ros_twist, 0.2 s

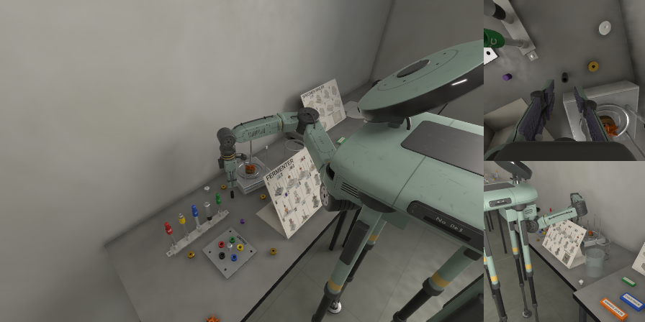R 687 128 118, 0 0 -100, 90 -43 0, 36. Base. Camera 31 601 862, 61 -51 -61, -67 -74 -4

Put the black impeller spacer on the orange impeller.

twist: {linear: {x: -0.006, y: 0.006, z: -0.021}, angular: {x: 0.00, y: 0.00, z: 0.00}}
gripper: {position: 0.036}
cmd_vel: {linear: {x: 0.000, y: 0.000}, angular: {z: 0.00}}
